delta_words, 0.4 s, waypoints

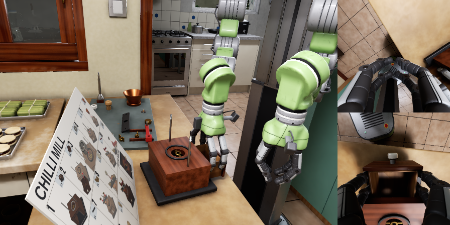R 134 424 623, 0 100 0, 37 0 -93, 95, tips 18 -57 147, 18 54 147, -18 54 147, -18 -57 147. L 275 374 481, 0 100 0, -94 0 33, 4, tips 18 10 147, 18 -10 147, -18 -10 147, -18 10 147. Base. Camera 490, 2 42 91, 100 -5 0

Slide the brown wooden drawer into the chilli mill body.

R right 0 tipaway 0 open 7t500496500i500504500m500504500r500496500 L right 0 tipaway 0 close 1t500500499i500500500m500500500r500500500 B500500500
